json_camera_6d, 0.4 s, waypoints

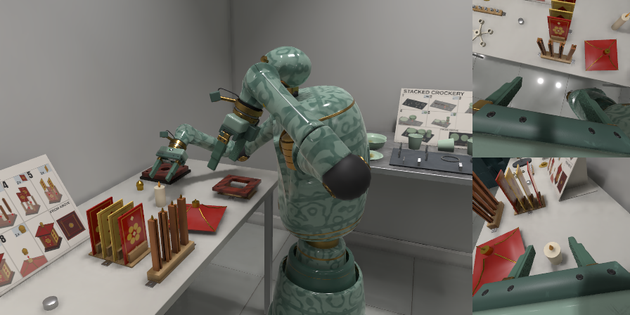R -282 69 1426, -38 79 -49, -88 -15 45, 66. L -30 6 944, -41 85 34, 40 -17 90, 110. Base. Camera 649, -2 -94 -33
{"right": {"position": [-0.282, 0.069, 1.426], "rotation": [-0.280, -0.600, -0.750, -0.883, -0.146, 0.446], "gripper": 0.066}, "left": {"position": [-0.030, 0.006, 0.944], "rotation": [-0.818, -0.507, 0.272, 0.403, -0.166, 0.900], "gripper": 0.110}, "base": [0.000, 0.000, 0.000]}

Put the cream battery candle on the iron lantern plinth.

{"right": {"position": [-0.283, 0.120, 1.433], "rotation": [-0.290, -0.594, -0.751, -0.879, -0.144, 0.454], "gripper": 0.066}, "left": {"position": [-0.030, 0.006, 0.944], "rotation": [-0.818, -0.508, 0.272, 0.403, -0.166, 0.900], "gripper": 0.110}, "base": [0.000, 0.000, 0.000]}
